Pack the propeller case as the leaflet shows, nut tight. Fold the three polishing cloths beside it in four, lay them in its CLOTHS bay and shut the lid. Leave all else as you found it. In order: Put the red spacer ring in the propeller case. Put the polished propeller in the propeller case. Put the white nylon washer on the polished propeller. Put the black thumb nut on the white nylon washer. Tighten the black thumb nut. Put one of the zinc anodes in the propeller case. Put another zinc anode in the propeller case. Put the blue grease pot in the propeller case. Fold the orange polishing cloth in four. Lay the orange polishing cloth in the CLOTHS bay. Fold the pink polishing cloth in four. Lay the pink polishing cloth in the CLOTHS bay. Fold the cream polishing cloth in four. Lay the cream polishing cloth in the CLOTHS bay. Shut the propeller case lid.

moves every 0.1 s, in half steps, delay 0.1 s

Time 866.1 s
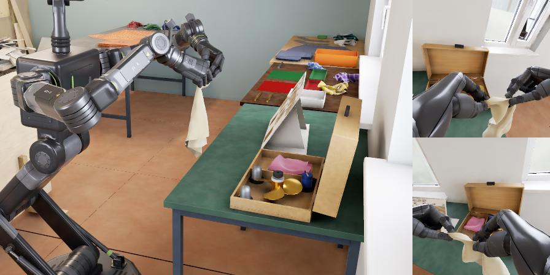C521 R498594617519571568596500473000t515536627i525550626m507551626r490541560l479540554e416596539 L503594636480568430404500527000t514457625i524450626m508450626r490457556l478458551e464591747

R494498485r500500501l500500501
R499498503r500500501 L498498501
hold
hold
Rl501500501
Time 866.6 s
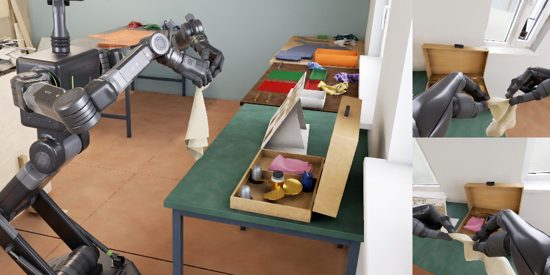C521 R498594616519571568596500473000t515536627i525550626m506551626r490541561l478540555e416597538 L503594636480568430404500527000t514458625i524449626m508450626r490457556l478458551e464591746

hold
hold
hold
hold
Rt500511497
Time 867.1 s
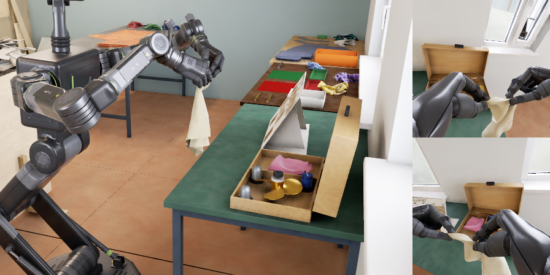C521 R497594616519571568596500473000t515536627i525550626m506551626r490541562l479540556e416597538 L503594636480568430404500527000t514458625i524449626m508450626r490457556l478458551e464591747

hold
R497496497r500500501
R494496491
R495498487
R494498485
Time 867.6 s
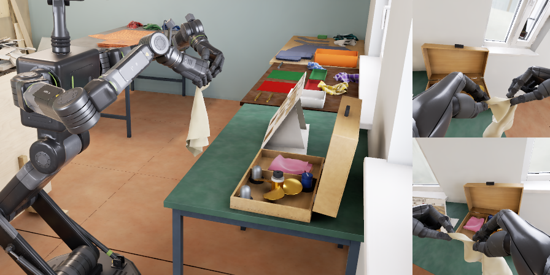C521 R497594616519571568596500473000t516536627i525550626m506551626r490541562l479540556e416597538 L503594636480568430404500527000t514458625i524449626m508450626r490457556l478458551e464591747

R494498485
R493496483
R493498483
R493498483
R493498483
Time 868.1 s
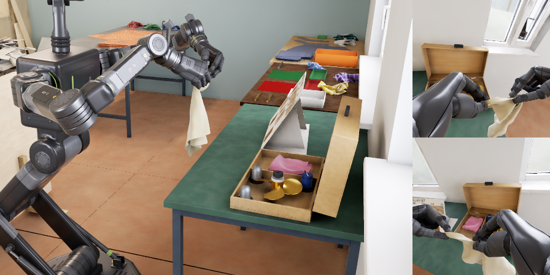C521 R496594613519571568596500473000t516537626i525550626m506550626r490541562l479540556e414597537 L503594636480568430404500527000t514458625i525449626m508450626r490457556l478458551e464591746

R495496483
R495496481
R495498481500500500500
R495498481
R495498483
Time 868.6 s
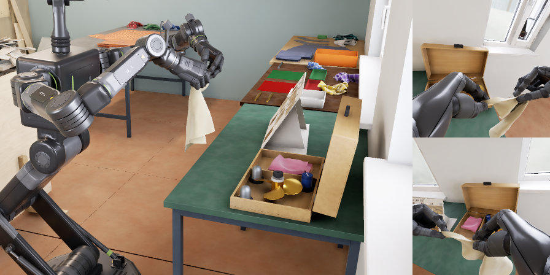C521 R495594610519571568596500473000t517538626i525550626m506551626r490541562l479540556e412598535 L503594636480568430404500527000t514457625i525449626m508450626r490457556l478458551e464591746

R495498483
R493498481
R493496481
R495496483 L500496506
R495498487
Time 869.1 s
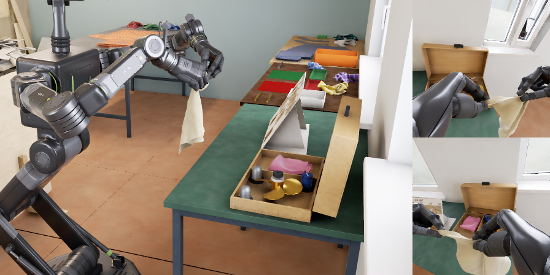C521 R495594607519571568596500473000t516538626i525550626m506550626r490541562l479540556e410598534 L503594636480568430404500527000t514457625i525449626m508450626r490457556l478458551e464591746

hold
R497496493
hold
hold
hold
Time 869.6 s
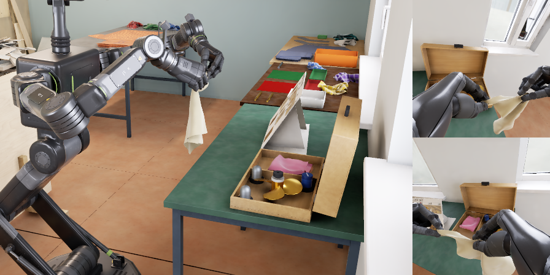C521 R494594606519571568596500473000t516538626i525550626m506550626r490541562l479540556e410599533 L503594636480568430404500527000t514457625i525449626m508450626r490457556l478458551e464591746

hold
hold
hold
hold
hold
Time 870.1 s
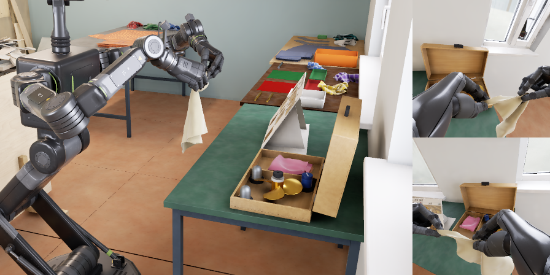C521 R494594606519571568596500473000t516538626i525550626m506550626r490541562l479540556e410599533 L503594636480568430404500527000t514457625i525449626m508450626r490457556l478458551e464591746

hold
hold
hold
hold
hold
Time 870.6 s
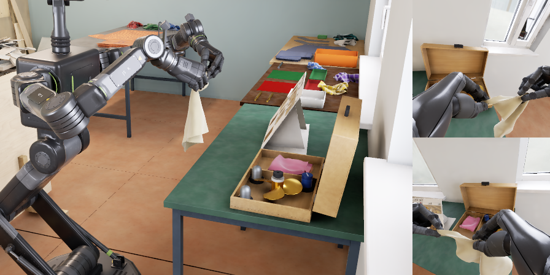C521 R494594606519571568596500473000t516538626i525550626m506550626r490541562l479540556e410599533 L503594636480568430404500527000t514457625i525449626m508450626r490457556l478458551e464591746

hold
hold
hold
hold
hold
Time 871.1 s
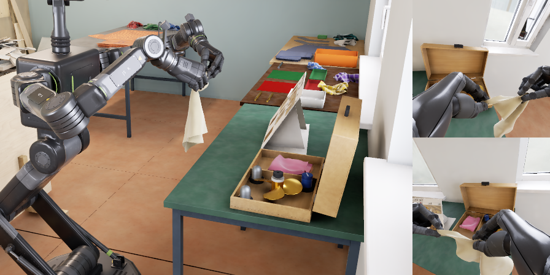C521 R494594606519571568596500473000t516538626i525550626m506550626r490541562l479540556e410599533 L503594636480568430404500527000t514457625i525449626m508450626r490457556l478458551e464591746

hold
hold
hold
hold
hold
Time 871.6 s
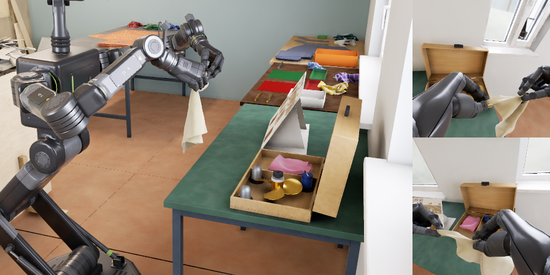C521 R494594606519571568596500473000t516538626i525550626m506550626r490541562l479540556e410599533 L503594636480568430404500527000t514457625i525449626m508450626r490457556l478458551e464591746

hold
hold
hold
hold
hold
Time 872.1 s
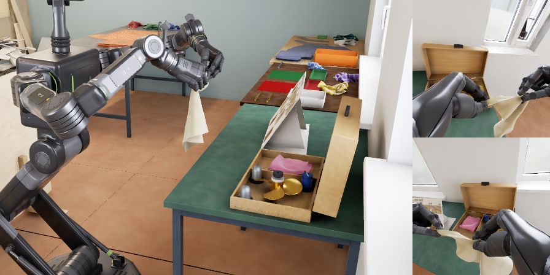C521 R494594606519571568596500473000t516538626i525550626m506550626r490541562l479540556e410599533 L503594636480568430404500527000t514457625i525449626m508450626r490457556l478458551e464591746

hold
hold
hold
hold
hold
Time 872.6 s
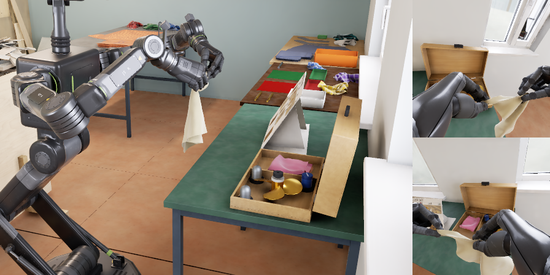C521 R494594606519571568596500473000t516538626i525550626m506550626r490541562l479540556e410599533 L503594636480568430404500527000t514457625i525449626m508450626r490457556l478458551e464591746

hold
R496498491
R497498488
R496496484
R495496483
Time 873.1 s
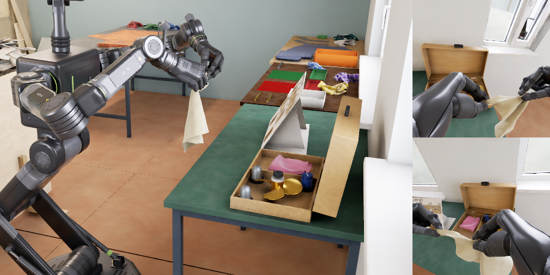C521 R494594606519571568596500473000t517538626i525551626m506550626r490541562l479540556e409599533 L503594636480568430404500527000t514457625i525449626m508450626r490457556l478458551e464591746

R495498481
R495498481
R495498481
R495496481
R495498481
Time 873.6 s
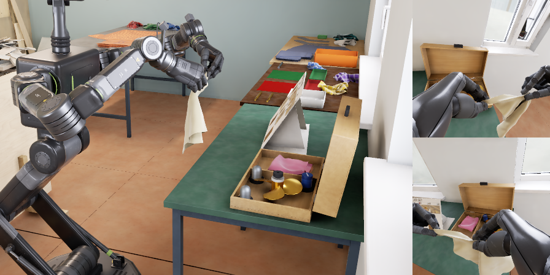C521 R493594603519571568596500473000t517538626i525551626m506551626r490541562l479540556e408599532 L502594635480568430404500528000t514457625i525448626m508449626r490457556l478458551e464591746

R494498479 Li496513495
R494498479
R494496479501500497500
R495498481
R495498481
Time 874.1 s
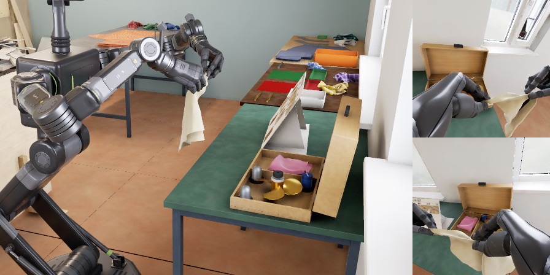C521 R493594600519570568596500474000t517537626i525551626m506551626r490541562l479540556e405600530 L502594636480568430404500528000t515457625i527449626m508449626r490457556l478458551e464591746

R495496483
R495496483
R495498483
R495498483
R495498481
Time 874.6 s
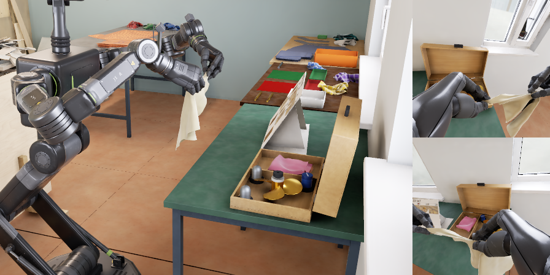C521 R492594597519570569596499474000t517537626i525551626m506551626r490541562l479540556e403601529 L502594636480568430404500528000t515457625i527449626m508449626r490457556l478458551e464591746

R493496481
R493498481
R495498483
R495498483
R496496484
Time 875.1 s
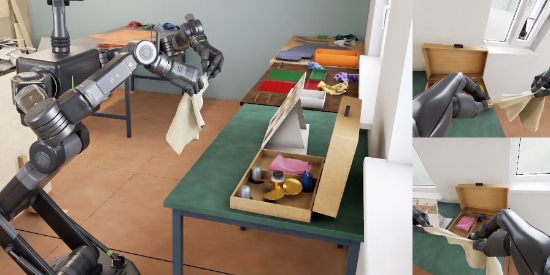C521 R491594593519570569596499474000t517538626i525551626m506551626r490541562l479540556e401601528 L502594636480568430404500527000t515457625i527449626m508449626r490457556l478458551e464591746

hold
R497498493
hold
hold
hold
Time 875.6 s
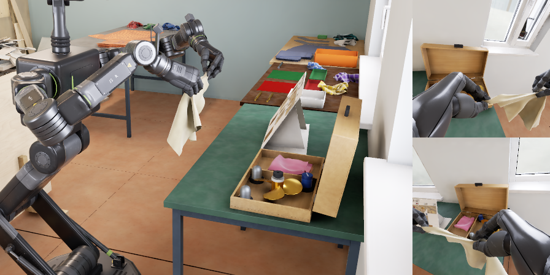C521 R491594592519570569596499474000t517538626i525551626m506550626r490541562l479540556e401601528 L503594636480568430404500527000t515457625i527449626m508449626r490457556l478458551e464591746

hold
hold
hold
hold
hold
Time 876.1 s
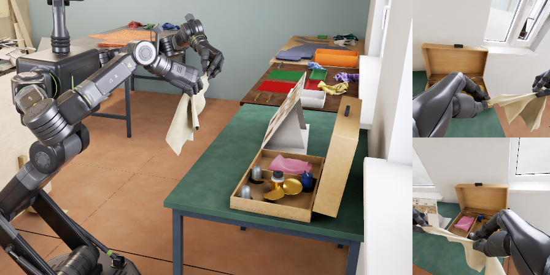C521 R491594592519570569596499474000t517538626i525551626m506550626r490541562l479540556e401601528 L503594636480568430404500527000t515457625i527449626m508449626r490457556l478458551e464591746

hold
hold
hold
hold
hold
